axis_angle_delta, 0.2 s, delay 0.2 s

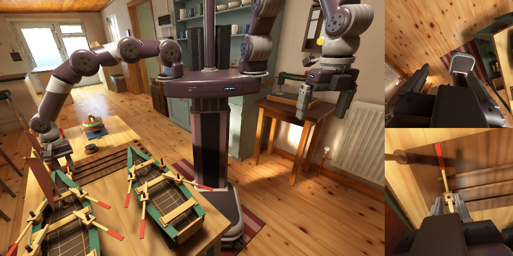R 321 -633 55, 0 0 -100, -64 76 1, 32. L 404 287 310, 0 0 -100, 0 -100 0, 94. Base. Camera 872 -42 519, -89 -7 -46, -4 100 -6

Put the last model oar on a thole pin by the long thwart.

right position: 0.0 0.0 -2.1; rotation: -0.66 0.00 -0.75 0.7
left rotation: -0.59 -0.81 0.02 0.1
